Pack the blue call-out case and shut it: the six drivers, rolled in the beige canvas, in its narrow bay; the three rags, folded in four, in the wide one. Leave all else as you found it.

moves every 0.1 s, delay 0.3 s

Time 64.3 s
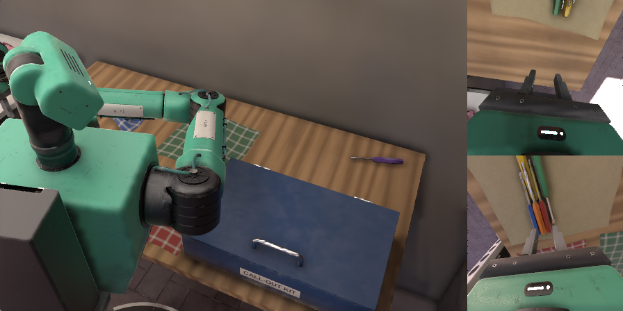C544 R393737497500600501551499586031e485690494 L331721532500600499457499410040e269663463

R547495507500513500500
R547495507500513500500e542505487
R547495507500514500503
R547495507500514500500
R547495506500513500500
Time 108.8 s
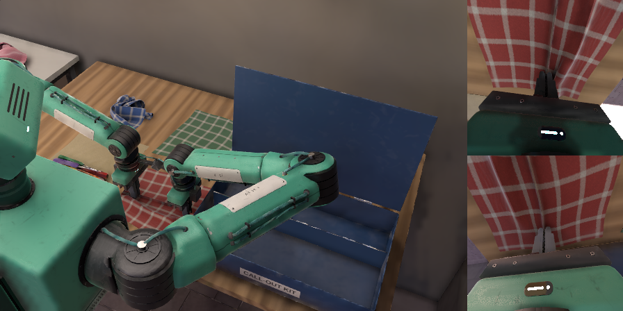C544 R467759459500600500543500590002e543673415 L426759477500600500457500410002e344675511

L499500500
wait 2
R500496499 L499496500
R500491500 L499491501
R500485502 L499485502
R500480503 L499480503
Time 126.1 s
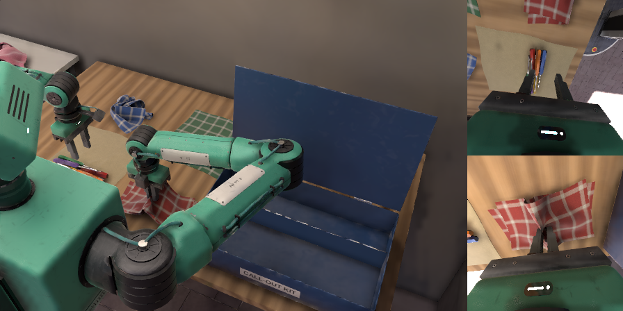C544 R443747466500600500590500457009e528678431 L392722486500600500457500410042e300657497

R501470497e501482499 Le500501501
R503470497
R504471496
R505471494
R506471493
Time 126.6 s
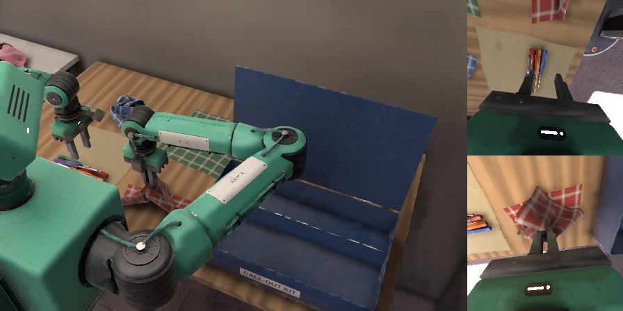C544 R443731465500600500590500457009e529669431 L392722486500600500457500410042e300657497

R507471493500501499500
R508471492
R507472492
R506475493
R506479494
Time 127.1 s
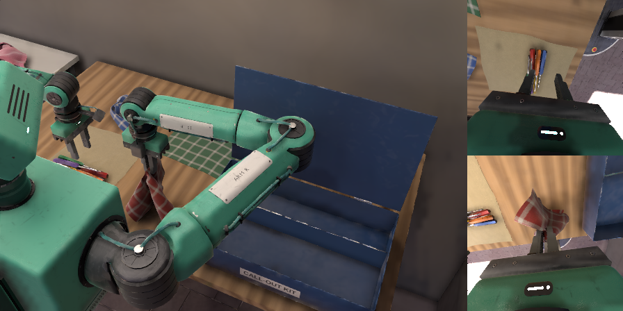C544 R446716463500600500590500457009e531660428 L392722486500600500457500410042e300657497

R505484495501500500500
R503488496
hold
R501497499
hold
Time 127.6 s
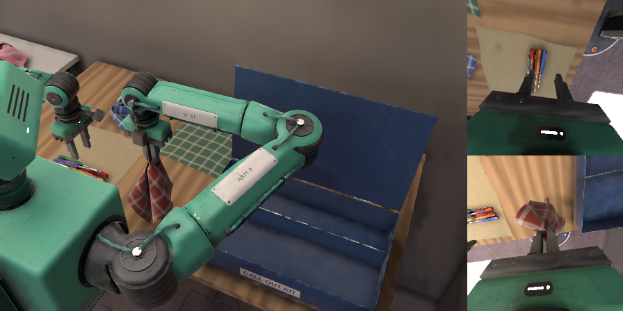C544 R449704460500600500590500457009e534654424 L392722486500600500457500410042e300657497

hold
hold
hold
R497500500 L500498499
R493502502 L499498500
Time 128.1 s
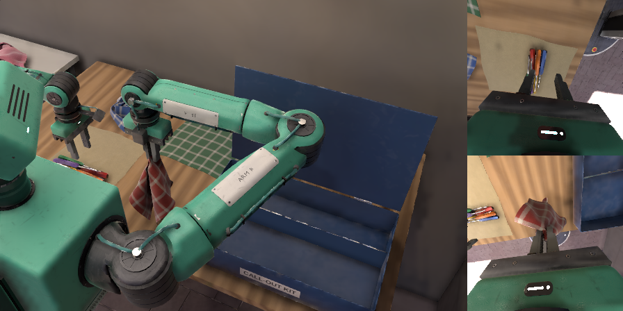C544 R449703460500600500590500457009e534653424 L392722486500600500457500410042e300657497

R488503505 L497498501
R485504507 L496498501
R481506508 L496498501
R479508509 L496497501
R478508510 L495497502
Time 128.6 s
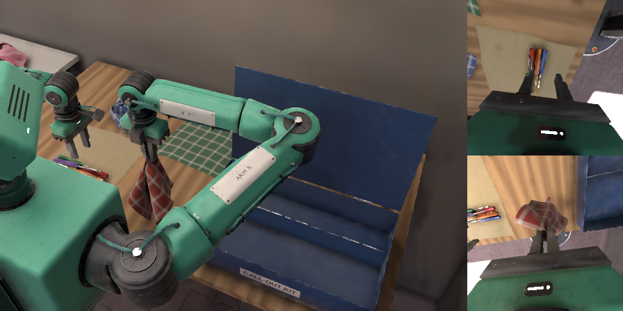C544 R446704461500600501590500456009e532653427 L391721486500600500457500410042e299657497

R478507510 L495497502
R477507510 L495498502
R478508510 L495498502
R479509510 L495498502
R479510510 L496497502
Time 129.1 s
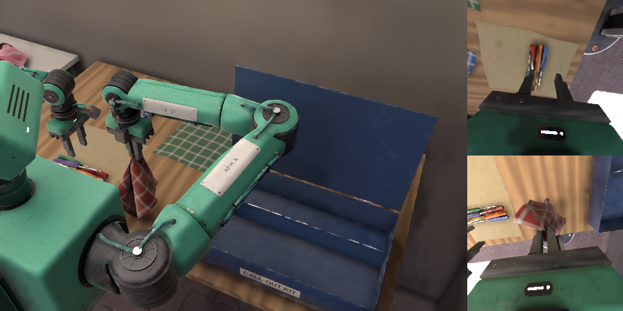C544 R435709467501600500590499456009e522655436 L389721488500600500457500410042e296658495

R480512509 L496497502
R481514508 L495497502
R482516507 L495497501
R483516506 L495498501
R487517505501500501500 L496498502
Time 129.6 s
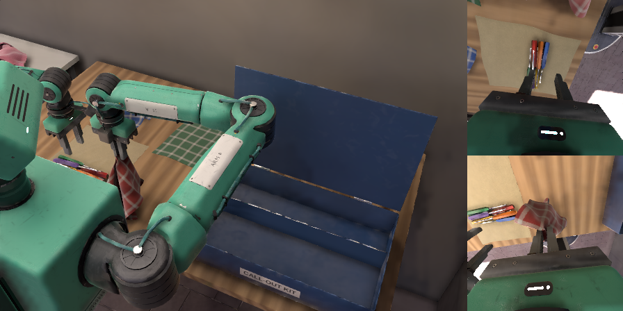C544 R423715474501600500590499457009e510658444 L386721490500600500457500410042e293658493

R491518503501500503500 L496497502
R499519499502500505500 L496497502
R507520495503500506500 L496498502
R513518493503500507500 L496498501
R516516492504500508500 L495497501
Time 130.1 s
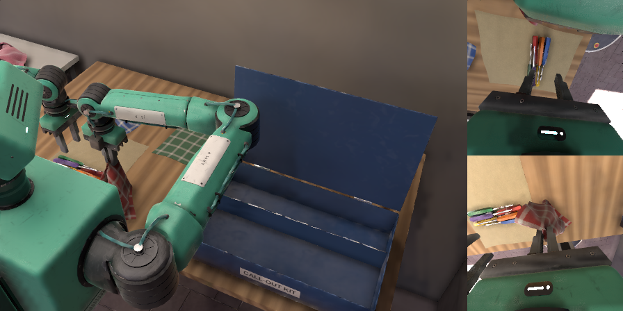C544 R415725478499600501590501456009e503664448 L383720491500600500457500410042e290659491

R518513491504500508500 L495497502
R519512490504500508500e532514479 L495497502
R519512490504500509500 L495498502
R519512491504500509500 L495498502
R519513491504500509500 L495497501
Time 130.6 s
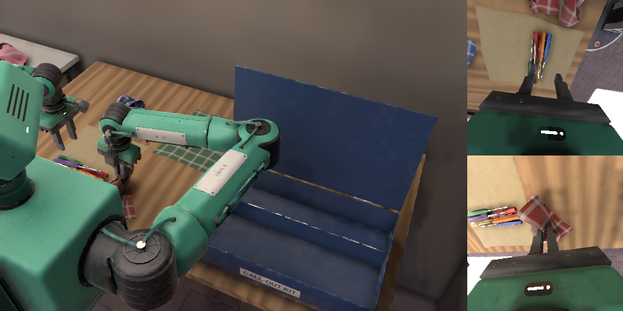C544 R421735474486599508589516457009e517674440 L380720493500600500457500410042e288660489

R518513491504500509500 L495497501
R518513491504500509500 L495498502
R518514491504500509500 L495498502
R518514491504500508500 L496497502
R518513491504500508500 L496497502
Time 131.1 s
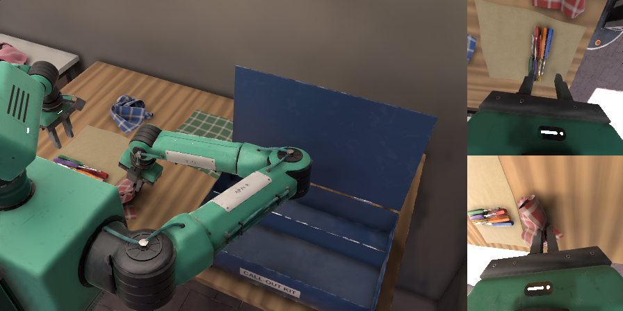C544 R431743470469594515584534459002e533683426 L378719495500600500457500410042e285660487

R519512491503500507500 L495498502
R520511490503500506500e518507468 L495498502
R518509491503500506500 L496497501
R515508493502500505500 L497498501
R511506494501500503500 L497498501
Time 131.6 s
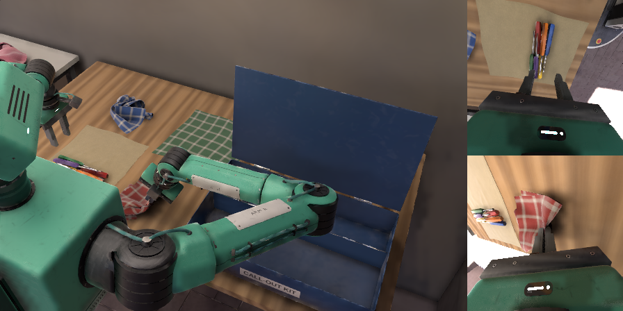C544 R441751465456587522578549462002e545692407 L375719497500600500457500410042e282661485

R508503496501500502500
R504501497
hold
L500498499
hold
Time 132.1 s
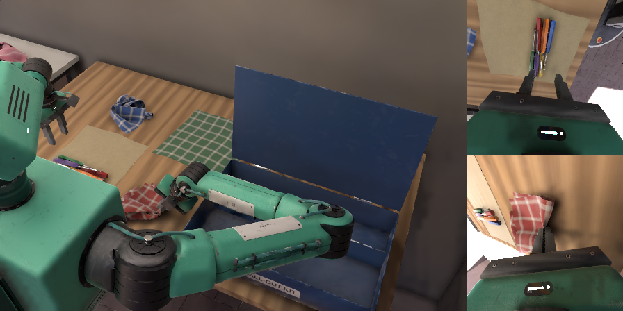C544 R448755462449582525574557464002e551694395 L373719498500600500457500410042e281661484

hold
R500498499500500500517
hold
hold
hold
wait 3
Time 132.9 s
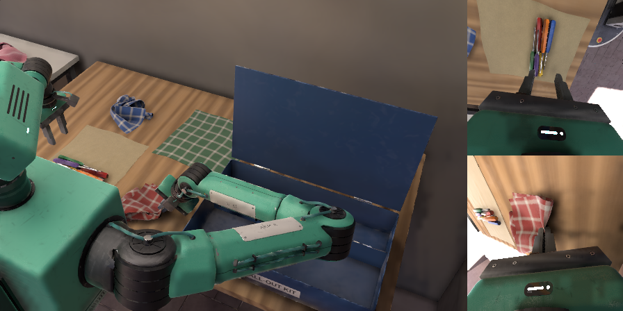C544 R449756461449582525574557464006e551694394 L373719498500600500457500410042e281661484

R500499499
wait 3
R502497498499500498500
R504495497498500496503
R506493496497500493500
R508491496496500490505
R508488496495500488500
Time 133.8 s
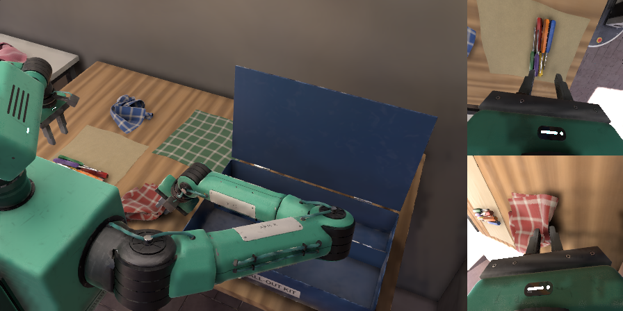C544 R449755461450583525574556463019e551694395 L373719498500600500457500410042e281661484

R507485496494500487500
R504481497494500487500
R501478498494500486507e486475530
R499477501494500487500
R498476506494500488508
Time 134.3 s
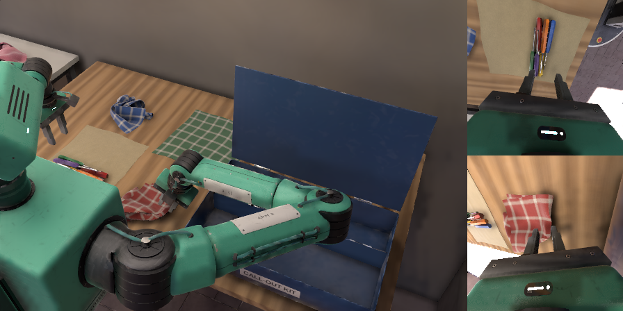C544 R453750460466593517583538459025e550686402 L373719498500600500457500410042e281661484

R494475513495500490500
R490474520496500491506
R489475522497500492500
R491478519497500493504
R493482515498500495500
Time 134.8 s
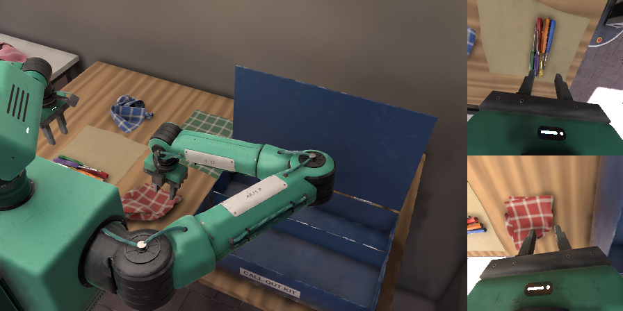C544 R452738463488599506589513457040e541673418 L373719498500600500457500410042e281661484

R495487510499500496500
R498493504
hold
R500498499500500500500
hold
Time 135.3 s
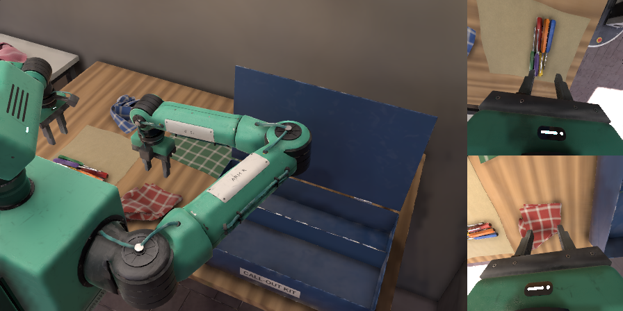C544 R447728473500600501590500456050e530665430 L373719498500600500457500410042e281661484

R500499499500499500500
R500500499500497500500
R499500500500495500497
R498501501500492500500
R497502502500489500500
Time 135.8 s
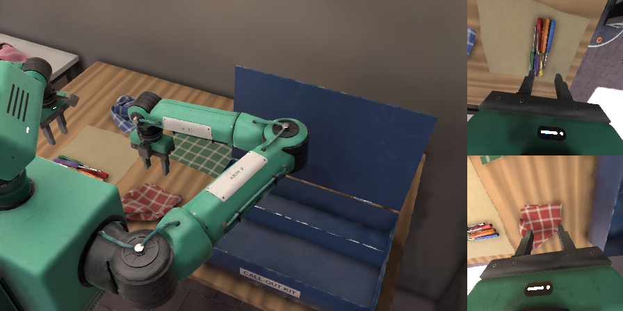C544 R447728473501600500590500457050e529664431 L373719498500600500457500410042e281661484

R496503503500486500500
R495503504500484500497
R494503504500482500500
R494503503500482500500
R495503503500483500500
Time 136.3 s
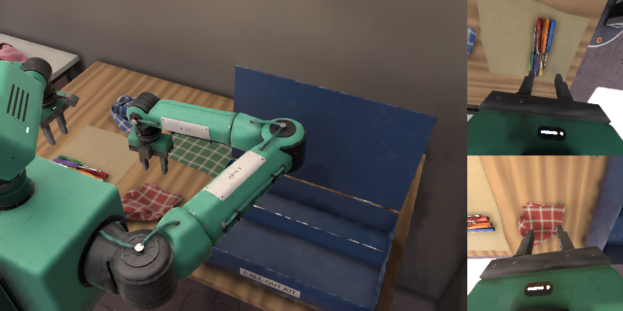C544 R446730475501600500596499473047e527665432 L373719498500600500457500410042e281661484

R495504504500483500496e494503505
R495504504500483500500e494503505
R494504504500483500500e495503504
R495504504500483500500 Le501504501
R495502504500483500497 L500498499
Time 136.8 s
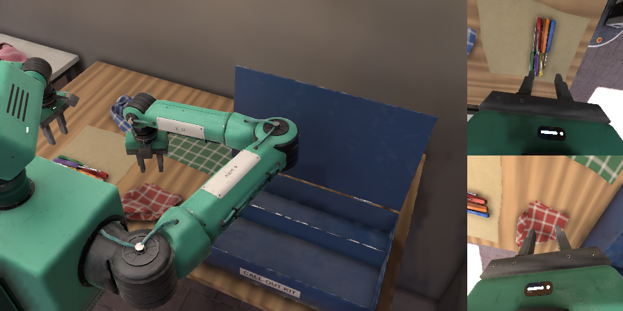C544 R442732478501600500600499506040e524667435 L373718498500600500457500410042e281661484

R494502503501483500500
R495505503500482500500
R495503504500482500500
R495503504500483500496
R494503504500483500500
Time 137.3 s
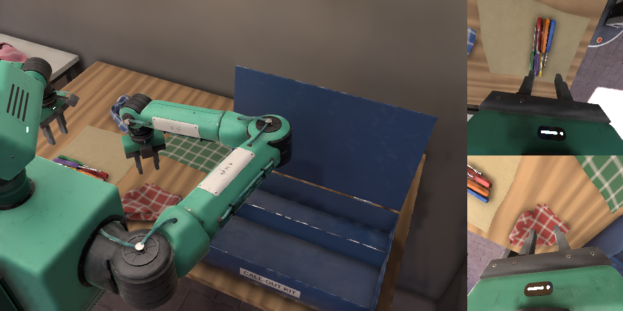C544 R439735480501600500592500538037e521667438 L373719498500600500457500410042e281661484

R495503504500483500500
R495504503500483500500
R495504503500483500496
R494503504500483500500
R495504504500483500500
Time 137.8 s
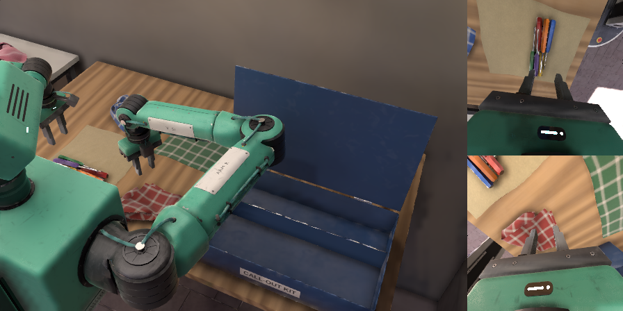C544 R436738483501600499575500567033e517669440 L373719498500600500457500410042e281661484

R495507503500484500500
R496511502500486500500
R498519501501492500500
R500525500501497501500
R500523499
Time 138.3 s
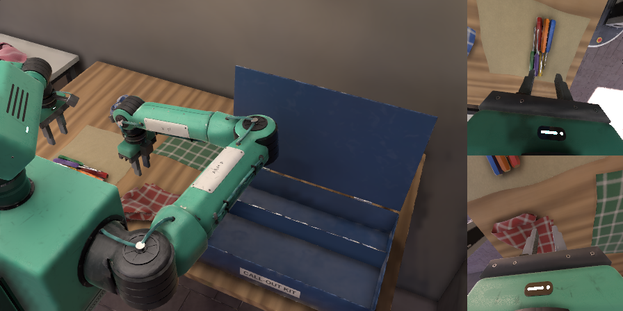C544 R433741486501600499550500587029e514671442 L373719498500600500457500410042e281661484

R501517499
R500508499
hold
hold
hold
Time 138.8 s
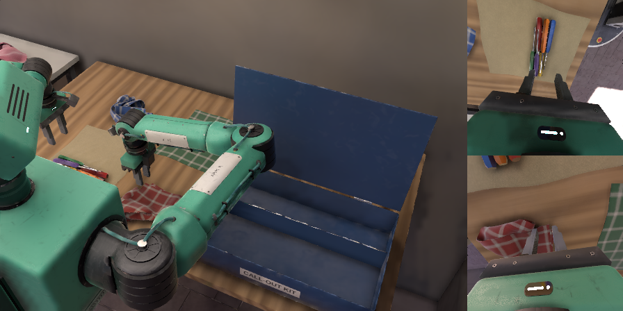C544 R432753486500600500543500590029e512678443 L373719498500600500457500410042e281661484

R501503499
R500507500
R500508500500501500500
R500507500
R500504500
hold
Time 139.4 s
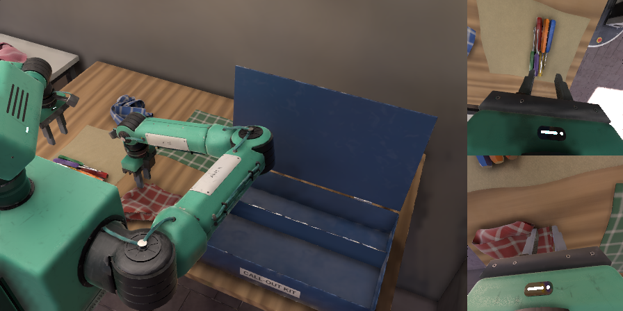C544 R432755487500600500543500590029e512679443 L373719498500600500457500410042e281661484

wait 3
R500499499
R500500498
R501501498
R501500499
R501500499
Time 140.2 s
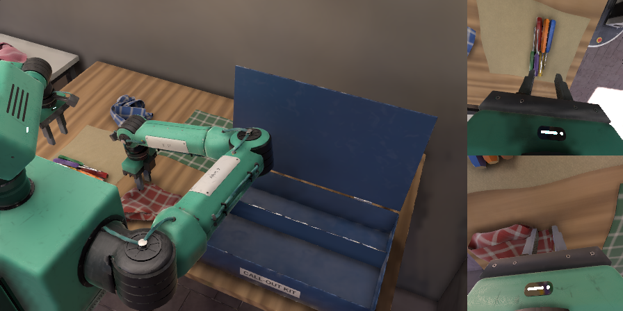C544 R432758487500600500544500590029e511681443 L373719498500600500457500410042e281661484

R500500499
R500500499
R500500499500500500487
hold
hold
